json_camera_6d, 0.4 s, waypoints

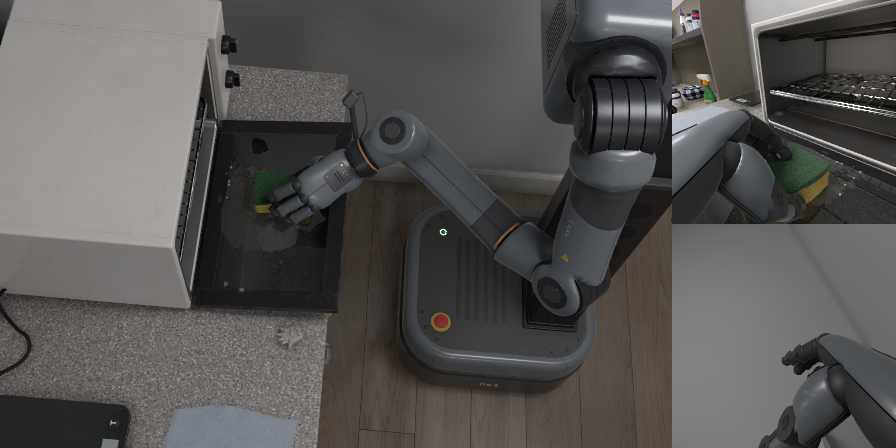R -75 -500 1268, -64 73 -23, -71 -68 -18, 96, tips 17 -13 122, 29 106 124, 6 107 125, -18 107 121. L -84 -58 1546, -61 16 78, 56 -61 56, 42, tips 17 -18 124, 26 -74 124, 6 -78 125, -15 -72 121. Camera 2312, 4 -43 -90
{"right": {"position": [-0.075, -0.500, 1.268], "rotation": [0.283, -0.046, -0.958, -0.710, -0.681, -0.177], "gripper": 0.096, "thumb": [0.017, -0.013, 0.122], "index": [0.029, 0.106, 0.124], "middle": [0.006, 0.107, 0.125], "ring": [-0.018, 0.107, 0.121]}, "left": {"position": [-0.084, -0.058, 1.546], "rotation": [-0.568, -0.773, -0.283, 0.557, -0.614, 0.559], "gripper": 0.042, "thumb": [0.017, -0.018, 0.124], "index": [0.026, -0.074, 0.124], "middle": [0.006, -0.078, 0.125], "ring": [-0.015, -0.072, 0.121]}}

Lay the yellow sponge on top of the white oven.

{"right": {"position": [-0.075, -0.499, 1.268], "rotation": [0.283, -0.046, -0.958, -0.710, -0.681, -0.177], "gripper": 0.096, "thumb": [0.017, -0.013, 0.122], "index": [0.029, 0.106, 0.124], "middle": [0.006, 0.107, 0.125], "ring": [-0.018, 0.107, 0.121]}, "left": {"position": [-0.083, -0.082, 1.559], "rotation": [-0.569, -0.772, -0.284, 0.558, -0.615, 0.557], "gripper": 0.029, "thumb": [0.017, -0.022, 0.124], "index": [0.026, -0.074, 0.125], "middle": [0.006, -0.073, 0.124], "ring": [-0.015, -0.070, 0.121]}}
